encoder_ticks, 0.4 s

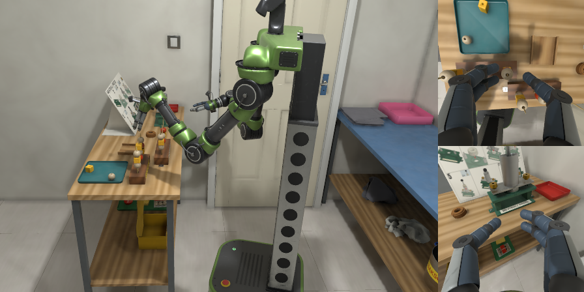R joints 61 7 101 77 -99 29, 503 -555 121, 93 -14 -34, -15 -99 0, 32, tips 0 -26 146, 12 24 147, -12 24 147. L joints -19 31 106 29 -98 124, 632 -3 212, 34 2 -94, 15 -99 4, 40, tips 0 29 145, 12 -28 147, -12 -28 146. Torso joints 554. Base. Camera -45 1581 904, 16 -89 -42, -98 -20 4
2747,2133,3193,2921,922,2382,32,0,-26,146,12,24,147,-12,24,147,1834,2403,3254,2373,932,3464,40,0,29,145,12,-28,147,-12,-28,146,554,0,0,2048

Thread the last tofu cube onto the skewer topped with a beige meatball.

2747,2133,3193,2921,922,2382,32,0,-26,146,12,24,147,-12,24,147,1947,2456,3075,2453,1001,3220,40,0,29,145,12,-28,147,-12,-28,146,554,0,0,2048
